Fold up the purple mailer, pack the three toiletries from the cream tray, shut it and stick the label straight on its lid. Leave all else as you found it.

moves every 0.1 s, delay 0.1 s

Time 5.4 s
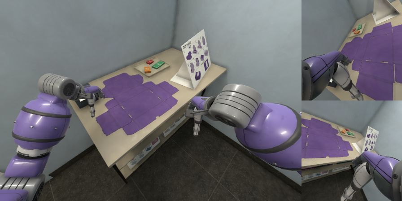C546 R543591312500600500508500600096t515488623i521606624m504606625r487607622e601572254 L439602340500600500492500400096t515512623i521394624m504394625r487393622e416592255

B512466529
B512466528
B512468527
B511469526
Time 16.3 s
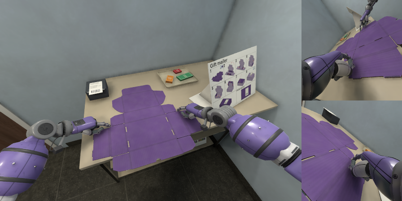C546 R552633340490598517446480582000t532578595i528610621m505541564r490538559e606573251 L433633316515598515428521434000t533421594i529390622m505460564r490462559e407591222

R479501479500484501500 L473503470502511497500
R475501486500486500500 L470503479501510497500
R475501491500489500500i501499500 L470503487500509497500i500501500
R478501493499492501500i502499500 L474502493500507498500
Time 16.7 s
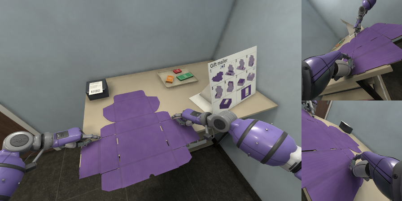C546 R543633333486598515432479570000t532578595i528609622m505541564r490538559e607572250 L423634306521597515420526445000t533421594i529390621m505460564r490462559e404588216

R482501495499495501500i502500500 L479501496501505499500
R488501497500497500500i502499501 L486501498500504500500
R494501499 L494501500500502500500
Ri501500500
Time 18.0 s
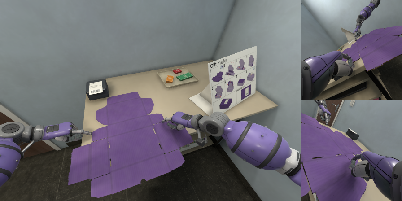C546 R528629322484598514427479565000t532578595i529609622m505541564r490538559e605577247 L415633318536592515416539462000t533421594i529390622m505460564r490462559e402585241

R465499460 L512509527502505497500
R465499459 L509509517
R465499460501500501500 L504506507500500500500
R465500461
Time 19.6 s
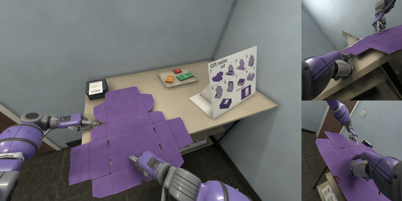C546 R495635282481597517428475564000t532578595i529613620m505541564r490538559e588597225 L420636328541590515416544468000t533421594i529390622m505460564r490462559e407584253

L517500501
Ri499494502 L516500500
Ri499493502 L514500500
R500497501 L510500500i499499499
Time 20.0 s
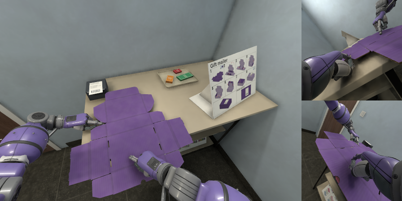C546 R494635282481597517428475564000t532578595i529612620m505541564r490538559e588597225 L427636329541590515416544468000t533421594i529390622m505460564r490462559e409587251

R499486502i499493502e500498511 L505500500
R491481507500503500500i500494502
R479488514503509503500i500502500
R468497519505514505500i501504499
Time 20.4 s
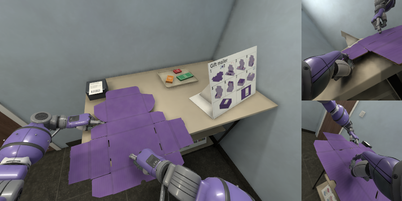C546 R493630284482597517429475565000t532578595i528605622m505541564r490538559e587597227 L429636329541590515416544468000t533421594i528390621m505460564r490462559e409588250

R464503522506516505500i500505499
R469504519506514504500 Li501500500
R483502510
hold
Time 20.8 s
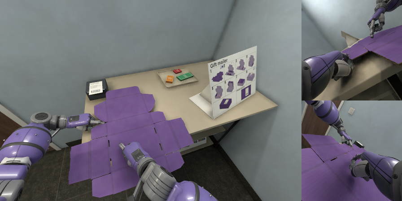C546 R479630292480594528445466576000t532578595i529610622m505541564r490538559e566605222 L429636329541590515416544468000t533421594i529390621m505460564r490462559e410588250

hold
hold
hold
R500507500
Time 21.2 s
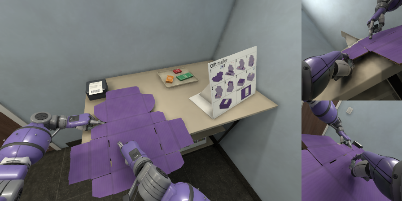C546 R478630293480593529447464577000t532578595i528610622m505541564r490538559e564605221 L429636329541590516416544468000t533421594i529390621m505460564r490462559e409588250

R500513500
R502517498 Li499499500
R503517496 L501499499500500499500
R502513497i501498500 L504497497502499494500
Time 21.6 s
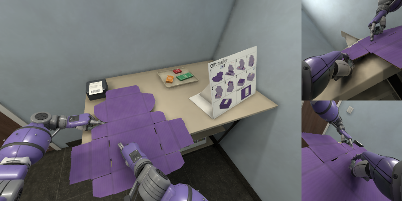C546 R478634293479593530447464577000t532578595i528613621m505541564r490538559e565605220 L429636329541590515416544468000t533422594i529391622m505460564r490462559e409588250

R501508498i500493502 L507494494504498489500
Ri501493503 L510492492505500486500
L514490491506505485500i503496499
Ri501492504 L517488488505510486500i503496498
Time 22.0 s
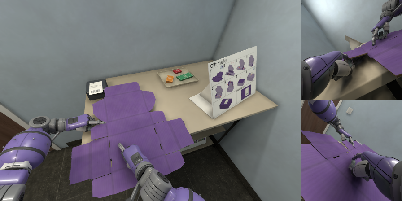C546 R479636292478592531447462576000t532578595i529618618m505541564r490538559e565605218 L433633327555581521425559470000t533422594i524394623m505460564r490462559e412591248

Ri501490504 L518488486503514490500i505496498
Ri501489504 L516491487502517496500i506494497
Ri501488505 L514492488501517501500
Ri501488505 L511493486500516507500i507492497
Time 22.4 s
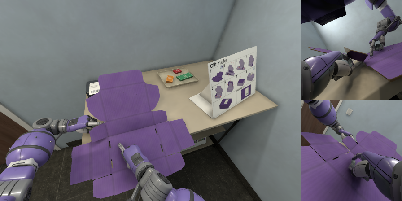C546 R479636292477592532448461576000t532578595i529617618m505541564r490538559e565605218 L439629322567573514429568485000t533422594i525394623m505460564r490462559e413590251

Ri501487505 L509493484499514511500i507492497
R500507500497500497500i500487505 L506494482499507515500i507493497
Ri499486505 L505496480499500517500
Ri498487505 L504498480499497517500i506495497
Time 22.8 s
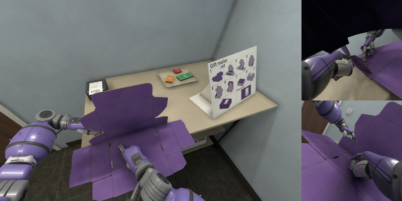C546 R478636292477592531448461576000t532578594i531611620m505541564r490538559e565605217 L442626315557582502418557497000t533422594i528389621m505460564r490462559e410589248

Ri498487504 L505500481499497516500
Rt501499501i498487504 L504501488500499510500i505498499
Ri497489503 L502502495500500504500
R501507500 Li503501500
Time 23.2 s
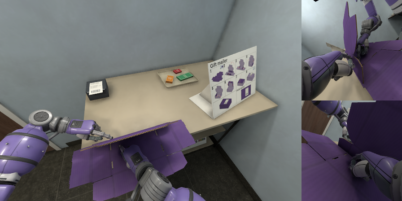C546 R478636292477592531448461576000t532578594i530609622m505541564r490538559e565605218 L443626309538592503408539492000t533422594i531385619m505460564r490462559e406589237

hold
Li501502501
R501509501 L501501498i501503501
R501511502i497490503 L502501497i500504501
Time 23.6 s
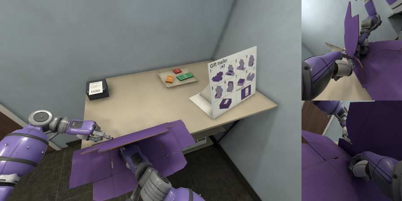C546 R478636292477592531447461576000t533578594i529609622m505541564r490538559e565605218 L443626309538592503408538492000t533422594i531386620m505460564r490462559e406589236

R501511502 L504502495i501504502
R501511502t499500500 L504503493i501504502
R501510503i498491503 L505503493500500501500i501504502
R501510504i498492503 L505502493
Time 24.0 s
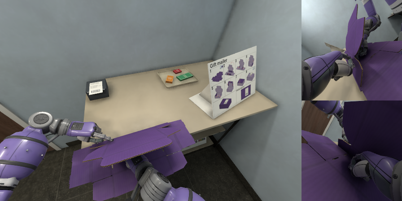C546 R478636293476592532448460575000t533578594i529608622m505541564r490538559e565605218 L444626307538592504408538492000t533422594i529390621m505460564r490462559e406590235

L504502495
hold
R502511502i498494502 Li503499499
Ri498495502 Li504499499
L500502501500501500500i504498499
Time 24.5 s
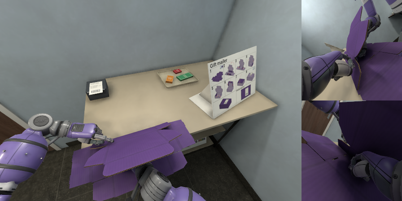C546 R478636293476592532448460575000t532578594i529608622m505541564r490538559e565605218 L445626305538592504408538491000t533422594i527393622m505460564r490462559e406590233

Ri498495502 L498502509500503493500
Rt501500500i498495502 L497501517501504486500i504498499
Ri498495502 L496502521501505483500
Rt501500501 L496504521501504483500i502499499
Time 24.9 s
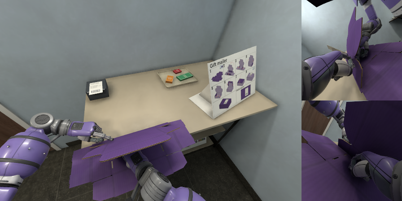C546 R478636293476592532447460575000t532578594i529609622m505541564r490538559e565605219 L445626309548588503413548494000t533422594i530391621m505460564r490462559e408591238

L494506519501497486500i501499500
L493507516501490489500
Ri497494502 L491508514501485493500
Rt500499501 L489509513501483498500i499501500
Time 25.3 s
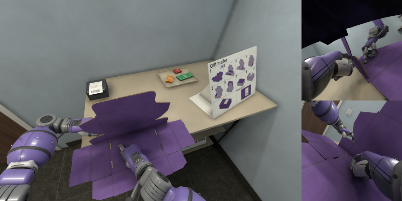C546 R478636293476592532447460575000t533579594i529610621m505541564r490538559e565605219 L443627317566574507426567492000t533422594i531389621m505460564r490462559e413591248

Rt500498502 L485511512499484504500
R500509503 L481512512497486508500i498501500
R496509506 L469509505492491510500
R492508510i498493503 L456504497488495509500
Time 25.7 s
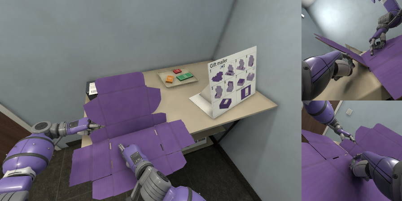C546 R477636294477592532447461575000t533579594i528611621m505541564r490538559e564606220 L436632323559578521427563472000t533422594i530390621m505460564r490462559e411592244

R489508511t499498502i499492503 L450501494486496508500
R488508511e486501515 L453500494487496507500
R489507510t500497502e487501515 L471500496492498504500
R491507509i501492502e489500512
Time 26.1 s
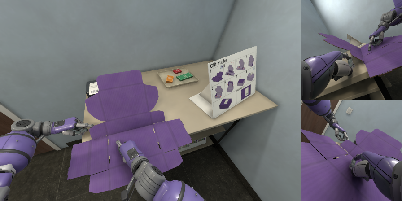C546 R473636298477592532448461576000t532579594i526611621m505541564r490538559e560606223 L417633320550586510424549458000t533422594i529390621m505460564r490462559e404586246

R496507504e494500507
R501508499i502493502
R503508498 L500501500
Rt500499502
